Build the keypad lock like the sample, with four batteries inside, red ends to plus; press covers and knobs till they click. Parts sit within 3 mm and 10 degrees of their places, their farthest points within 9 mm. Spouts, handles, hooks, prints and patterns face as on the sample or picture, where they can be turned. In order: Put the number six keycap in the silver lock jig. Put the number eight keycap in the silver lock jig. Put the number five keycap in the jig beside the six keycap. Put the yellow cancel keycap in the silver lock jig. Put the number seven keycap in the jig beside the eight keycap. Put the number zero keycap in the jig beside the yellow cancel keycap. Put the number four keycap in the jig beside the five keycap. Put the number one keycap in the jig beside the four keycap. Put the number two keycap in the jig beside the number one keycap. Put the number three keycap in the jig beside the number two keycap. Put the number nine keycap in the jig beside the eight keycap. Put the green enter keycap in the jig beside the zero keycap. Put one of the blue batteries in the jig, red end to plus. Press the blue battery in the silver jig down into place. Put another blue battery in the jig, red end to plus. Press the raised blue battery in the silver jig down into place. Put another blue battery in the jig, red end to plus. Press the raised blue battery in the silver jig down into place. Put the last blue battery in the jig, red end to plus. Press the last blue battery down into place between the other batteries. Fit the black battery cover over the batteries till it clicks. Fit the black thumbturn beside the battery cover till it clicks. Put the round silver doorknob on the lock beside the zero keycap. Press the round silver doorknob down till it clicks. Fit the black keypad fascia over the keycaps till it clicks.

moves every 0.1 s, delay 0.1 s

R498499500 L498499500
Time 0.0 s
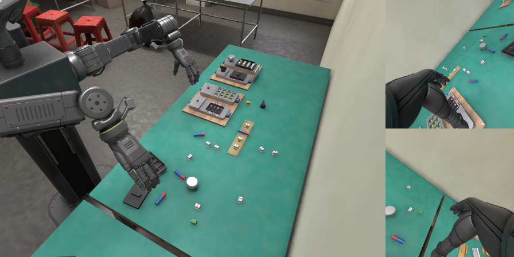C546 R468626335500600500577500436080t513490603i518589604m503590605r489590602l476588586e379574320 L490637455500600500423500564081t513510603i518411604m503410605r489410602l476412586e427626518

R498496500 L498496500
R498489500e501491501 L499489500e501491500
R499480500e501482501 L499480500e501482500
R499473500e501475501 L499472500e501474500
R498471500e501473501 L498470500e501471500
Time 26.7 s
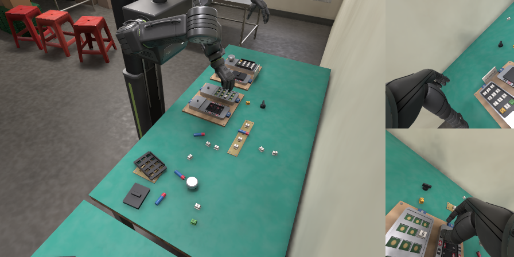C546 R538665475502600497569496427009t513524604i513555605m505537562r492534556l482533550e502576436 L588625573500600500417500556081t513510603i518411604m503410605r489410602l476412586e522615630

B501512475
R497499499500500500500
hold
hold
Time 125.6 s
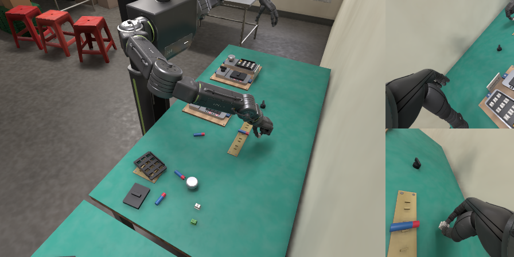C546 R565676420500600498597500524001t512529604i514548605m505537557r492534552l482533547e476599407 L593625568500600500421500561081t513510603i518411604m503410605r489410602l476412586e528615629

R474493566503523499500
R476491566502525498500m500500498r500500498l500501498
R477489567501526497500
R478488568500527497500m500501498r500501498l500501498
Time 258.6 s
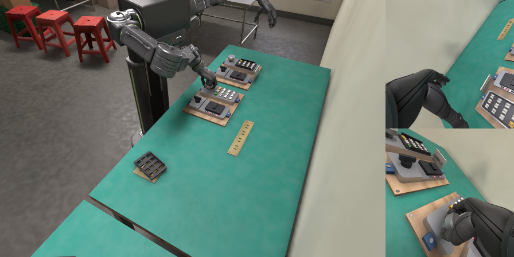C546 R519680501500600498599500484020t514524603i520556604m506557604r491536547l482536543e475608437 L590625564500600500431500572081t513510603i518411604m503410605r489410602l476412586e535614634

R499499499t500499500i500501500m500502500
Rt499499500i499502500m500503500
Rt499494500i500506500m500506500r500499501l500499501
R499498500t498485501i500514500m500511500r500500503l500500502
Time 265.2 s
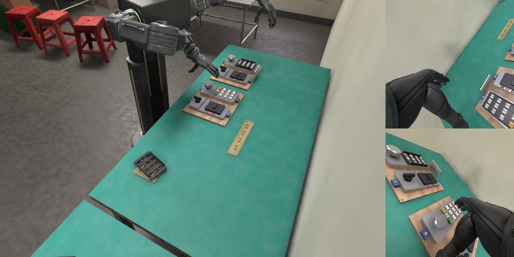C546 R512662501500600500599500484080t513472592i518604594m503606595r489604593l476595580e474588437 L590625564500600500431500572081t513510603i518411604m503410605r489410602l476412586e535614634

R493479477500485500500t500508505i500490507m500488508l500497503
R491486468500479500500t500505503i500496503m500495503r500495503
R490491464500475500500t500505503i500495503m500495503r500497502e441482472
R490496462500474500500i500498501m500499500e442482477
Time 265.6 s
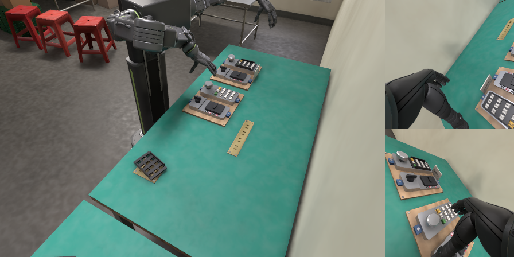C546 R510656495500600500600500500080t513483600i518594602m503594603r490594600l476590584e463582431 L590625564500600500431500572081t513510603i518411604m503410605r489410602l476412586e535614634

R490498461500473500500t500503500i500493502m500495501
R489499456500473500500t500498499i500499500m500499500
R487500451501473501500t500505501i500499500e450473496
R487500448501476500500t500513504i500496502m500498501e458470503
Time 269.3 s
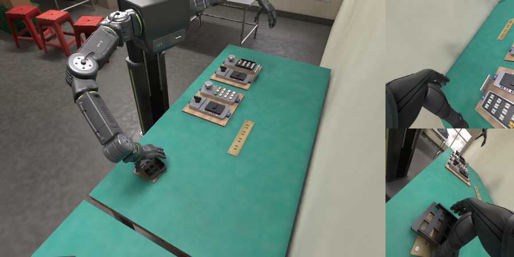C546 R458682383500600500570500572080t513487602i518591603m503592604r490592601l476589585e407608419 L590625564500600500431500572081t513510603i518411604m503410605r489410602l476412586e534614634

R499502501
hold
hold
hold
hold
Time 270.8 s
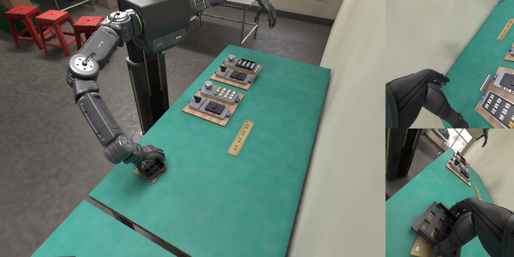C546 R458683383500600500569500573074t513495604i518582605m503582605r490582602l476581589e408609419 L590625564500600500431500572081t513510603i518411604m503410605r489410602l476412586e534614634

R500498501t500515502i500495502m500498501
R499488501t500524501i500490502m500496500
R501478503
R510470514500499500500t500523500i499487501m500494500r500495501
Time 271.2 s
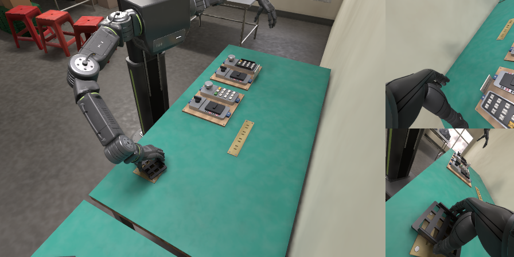C546 R458683383500600500568500573072t513498605i518582606m503582605r490582602l476579590e407608419 L590625564500600500431500572081t513510603i518411604m503410605r489410602l476412586e534614634

R521469529500498500500t500523500m500493500e486480502
R531475543500497500500
R538483552500497500500t499523500r501496501
R542489557500496500500
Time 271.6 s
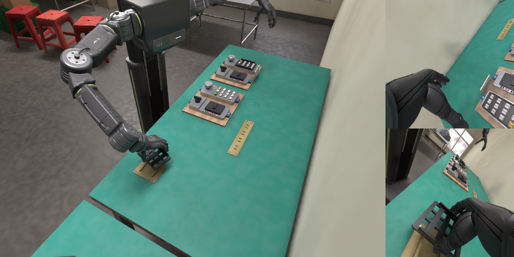C546 R463674389500600500567500574071t513498605i517582606m503582605r489582602l476579590e403603420 L590625564500600500431500572081t513510603i518411604m503410605r489410602l476412586e534614634

R543493559501496499500t499521500i500488501m501494500r501497500e507492499
R544494560501496499500e513491497
R544495561501496499500
R544494561501496499500t499520501i500490502
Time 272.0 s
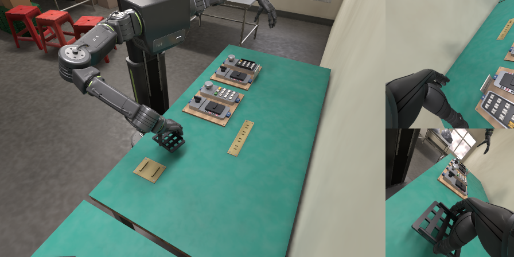C546 R477671407500600500564501577071t513498605i517582605m503582605r490582602l476579590e404600420 L590625564500600500431500572081t513510603i518411604m503410605r489410602l476412586e535614634

R544495561501496500500t499519501m500495501
R544495561500496499500t499518501r500496501e535493495
R544495561500496499500t499520500i500489501e540490496
R544495561500495499500t500523500i500488501m500494500e545491497
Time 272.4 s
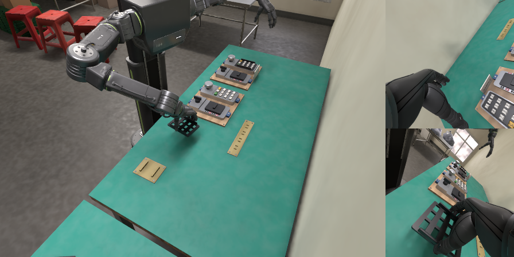C546 R493670428500600499560501580072t512498605i518582606m503582606r490582602l476579590e415597418 L590625564500600500431500572081t513510603i518411604m503410605r489410602l476412586e535614634

R544495561501495500500t500524500e548493499
R544495561501496499500r500497500e552491502
R544495561501496499500t500522501
R544495561501496499500
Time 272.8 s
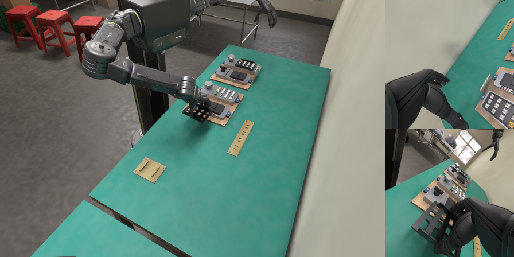C546 R507668447500600500556501583071t512498605i518582606m503582606r490582602l476579590e431594418 L590625564500600500431500572081t513510603i518411604m503410605r489410602l476412586e534614634

R544495561501496499500e560494513
R544495561500496499500e562492518
R544495561500496499500t501523500r500496501e563492523
R544496561500496500500e562495527
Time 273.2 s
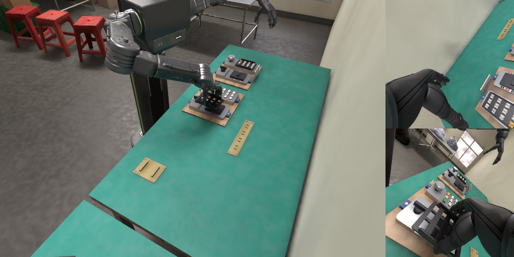C546 R521667465500600500552501585071t512498605i518582606m503582605r490582602l476579590e450592423 L590625564500600500431500572081t513510603i518411604m503410605r489410602l476412586e534614634

R543498560501496500500e561500531
R540505555501496499500
R534513548
R523521533
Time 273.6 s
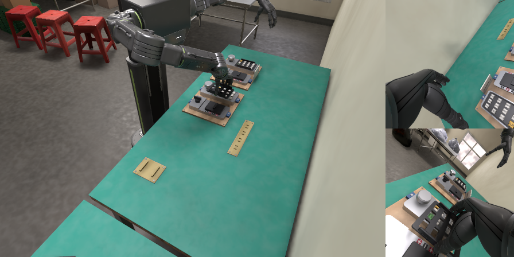C546 R534667483499600500548501588071t513498605i518582605m503582605r490582602l476579590e468593432 L590625564500600500431500572081t513510603i518411604m503410605r489410602l476412586e534614634

R512524519500499499500
R504520508
hold
hold
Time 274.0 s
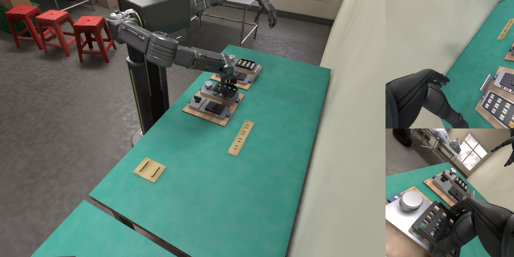C546 R539673489499600500547500588071t513498605i518582605m503582605r490582602l476579590e472597435 L590625564500600500431500572081t513510603i518411604m503410605r489410602l476412586e535614634

hold
hold
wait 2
R499500499500500499500
R499501499
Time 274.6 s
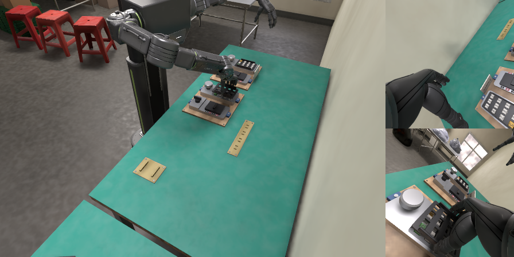C546 R539675490500600500547500588071t513498605i518582605m503582605r490582602l476579590e473598435 L590625564500600500431500572081t513510603i518411604m503410605r489410602l476412586e534614634

R499503499499499499500t500521501i499487502r500497500
R498505499
R498506500
R499506500t500523500r501496500
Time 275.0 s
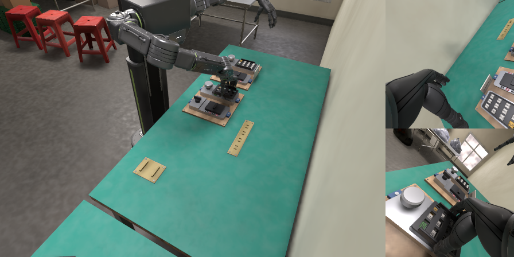C546 R539676489501600499547500589071t513498605i517582606m503582605r489582602l476579590e473599435 L590625564500600500431500572081t513510603i518411604m503410605r489410602l476412586e535614634

R499507500
R499506500e501503501
R498505500e501501501
Re501500501
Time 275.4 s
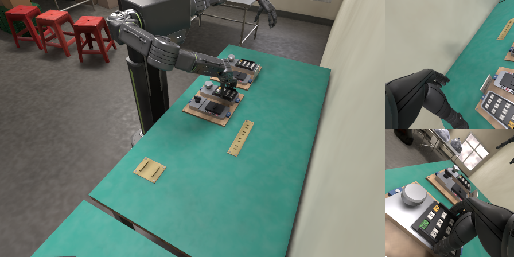C546 R539678489501600499546501589071t513498605i517582606m503582605r490582602l476579590e473600435 L590625564500600500431500572081t513510603i518411604m503410605r489410602l476412586e534614634

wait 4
R499500501t500531499i500482502m500492500r500494501
R499499501t500532498i500481501m500491500
R499500502499499500500t500533498
hold
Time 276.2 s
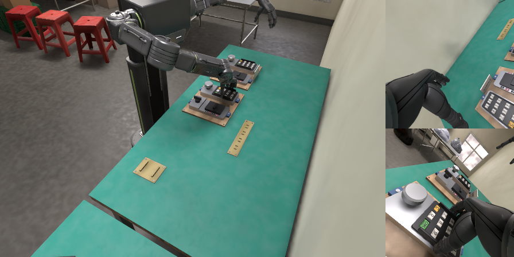C546 R539678489501600499546500589071t513498605i517582606m503582605r490581602l476579590e473600435 L590625564500600500431500572081t513510603i518411604m503410605r489410602l476412586e534614634

R499501501
R499502500500500500500
R499504500
R498506500
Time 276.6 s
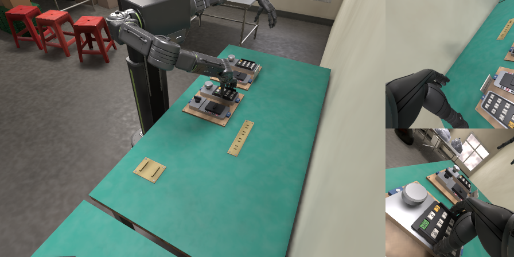C546 R539679489501600499546500589071t513498605i517581606m503581605r489581602l476579590e474600435 L590625564500600500431500572081t513510603i518411604m503410605r489410602l476412586e534614634

R498508500
R499510500
R499510500
R499512500
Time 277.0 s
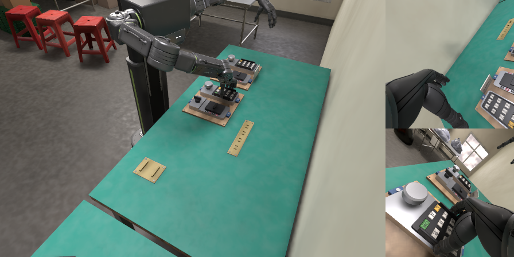C546 R539679490501600499546500589071t513497605i517581606m503581605r490581602l476579590e474601435 L590625564500600500431500572081t513510603i518411604m503410605r489410602l476412586e534614634

R499513500t502535498i500484501r500496500
R499514500
hold
hold
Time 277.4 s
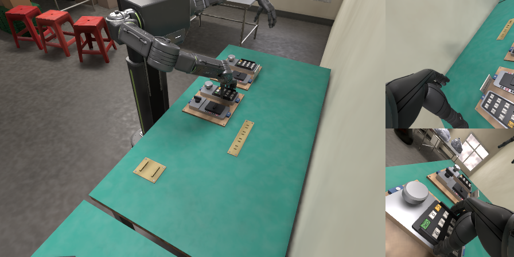C546 R539680490502600499546500589071t512497604i518581606m503581605r490581602l476579590e474602436 L590625564500600500431500572081t513510603i518411604m503410605r489410602l476412586e535614634

hold
R499511500
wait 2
R499507500t501518501i500492501m500496500r500498500
R499503500t500499500i500499500m500499500r500500501
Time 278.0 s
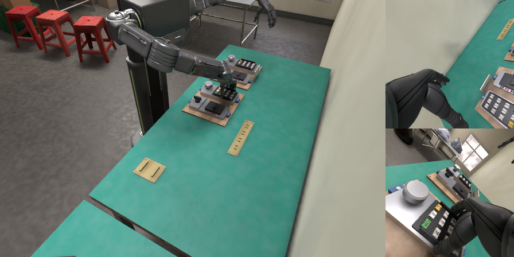C546 R539680490502600499546500589072t512496604i518581606m503581605r490581602l476579590e474602435 L590625564500600500431500572081t513510603i518411604m503410605r489410602l476412586e535614634

R499500500i500501500m500501500r500501500l500501500
R499497500t500499500i500502500m500502500r500502500l500502500
Rt500500501m500504501r500503500l500502499
R498497500t500499500i500503500m500504500r500503500l500502499
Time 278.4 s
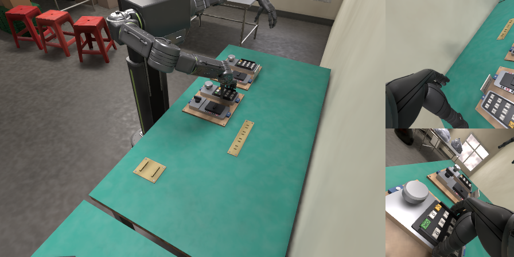C546 R539680490501600499546500589077t513493604i518583605m503583605r489583602l476579590e473602435 L590625564500600500431500572081t513510603i518411604m503410605r489410602l476412586e535614634

R498497500t500494498i500509497m500508499r500508499l501506497
R498495500t500487494i500513494m500513496r500513496l500516490
R499489500r500512496e501491501
R499480500t500494497r500507497e499484500
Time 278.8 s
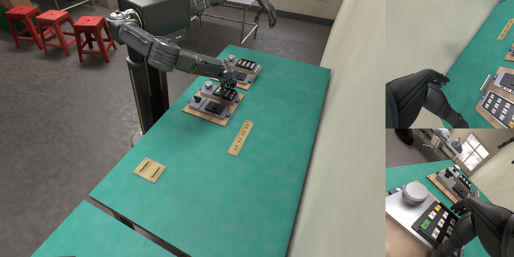C546 R539679490501600499546501589080t513482600i518595601m503596602r489596599l477591584e473600435 L590625564500600500431500572081t513510603i518411604m503410605r489410602l476412586e534614634

R499469500l499505496
R498458500r500501499l499503498
R498450500l499503498
R498446501e491468499
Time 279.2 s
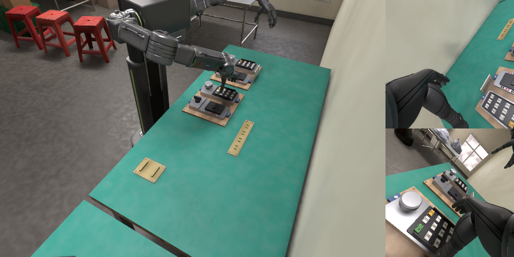C546 R539669489501600499546501589080t513481599i518597600m503598601r489598598l477594581e472595435 L590625564500600500431500572081t513510603i518411604m503410605r489410602l476412586e534614634

R499449500
R499456500
R499470500
R498484500
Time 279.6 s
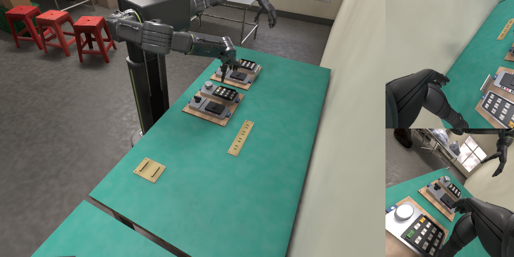C546 R539653489501600499546501589080t513481599i518597600m503598601r489598597l476596580e469584434 L590625564500600500431500572081t513510603i518411604m503410605r489410602l476412586e535614634

hold
hold
hold
hold
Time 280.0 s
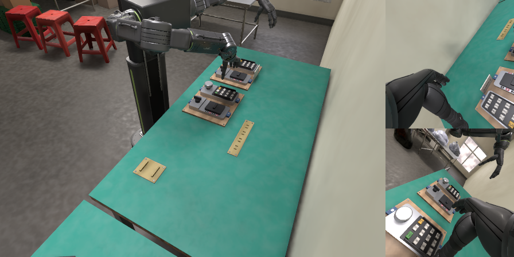C546 R539651489501600499546501589080t513481599i518597600m503598601r489598597l476596580e469584434 L590625564500600500431500572081t513510603i518411604m503410605r489410602l476412586e535614634

hold
hold
hold
hold
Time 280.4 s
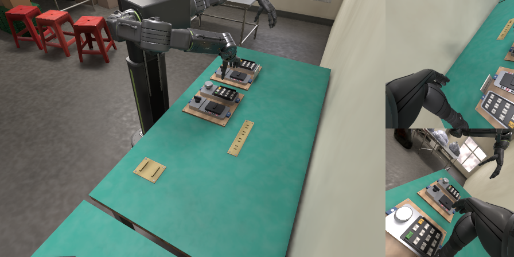C546 R539651489501600499546501589080t513481599i518597600m503598601r489598597l476596580e469584434 L590625564500600500431500572081t513510603i518411604m503410605r489410602l476412586e535614634

hold
hold
hold
hold
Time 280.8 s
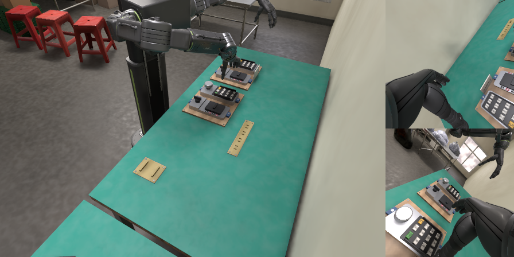C546 R539651489501600499546501589080t513481599i518597600m503598601r489598597l476596580e469584434 L590625564500600500431500572081t513510603i518411604m503410605r489410602l476412586e535614634

done
